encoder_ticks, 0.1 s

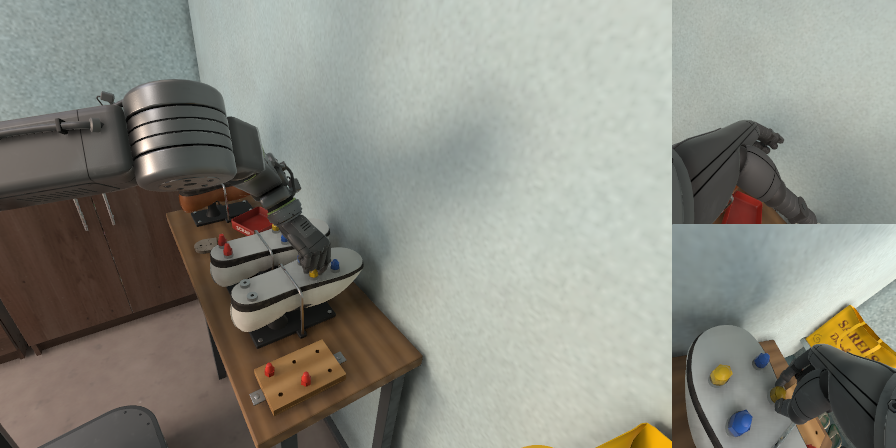R joints 106 35 -132 95 70 -80 134, 559 -272 135, 1 0 -100, 36 -93 0, 3, tips 6 29 103, 17 51 105, 6 38 52, -9 36 47, -18 35 43. L joints -4 38 5 135 38 -37 96, 498 203 300, 51 -85 -9, -86 -52 2, 81, tips 13 10 103, 18 -89 104, 3 -89 105, -11 -90 102, -24 -88 86. Torso joints 752. Base. Camera 238 -736 592, 53 66 -53, 79 -61 3
3254,2441,550,3129,2849,1142,3568,3,6,29,103,17,51,105,6,38,52,-9,36,47,-18,35,43,1997,2485,2101,3581,2479,1625,3138,81,13,10,103,18,-89,104,3,-89,105,-11,-90,102,-24,-88,86,752,0,0,2048

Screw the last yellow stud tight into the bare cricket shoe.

3261,2430,535,3125,2866,1142,3576,5,8,27,103,15,52,105,6,38,52,-9,35,47,-18,35,43,1997,2485,2100,3579,2479,1627,3138,81,13,10,103,18,-89,104,3,-89,105,-11,-90,102,-24,-88,86,752,0,0,2047
